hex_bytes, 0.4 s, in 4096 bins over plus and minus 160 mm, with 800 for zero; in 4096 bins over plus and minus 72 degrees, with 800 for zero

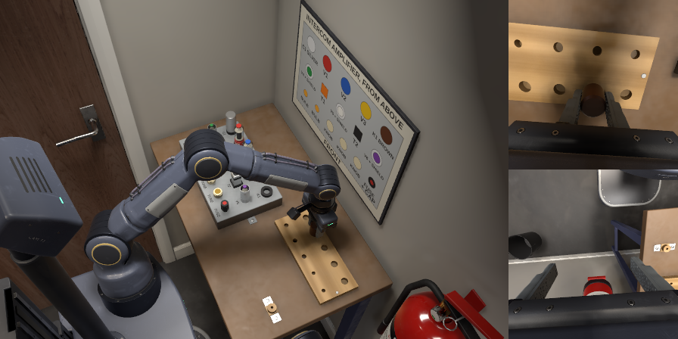R 87 1002 214, 0 100 1, -41 0 91, 110. L 173 1180 685, 0 100 0, -41 0 91, 33. Camera 1224, 0 80 60, 100 0 0

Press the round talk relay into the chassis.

80080080080080080000085C8C760A800800800FFF
